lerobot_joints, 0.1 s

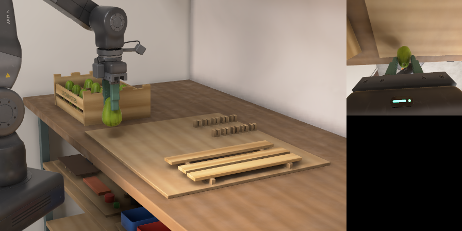R joints 23 11 112 0 57 12, 318 -182 113, 0 0 -100, -58 -81 0, 36. Torso joints 381. Camera -1004 -939 505, 88 38 -27, 40 -92 1
{"j1.pos": 23.2, "j2.pos": 10.9, "j3.pos": 111.8, "j4.pos": 0.0, "j5.pos": 57.2, "j6.pos": 12.3, "grip.pos": 33, "t1.pos": 381.0}

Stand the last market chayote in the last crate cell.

{"j1.pos": 21.7, "j2.pos": 7.2, "j3.pos": 107.4, "j4.pos": 0.0, "j5.pos": 65.3, "j6.pos": 2.3, "grip.pos": 29, "t1.pos": 381.0}
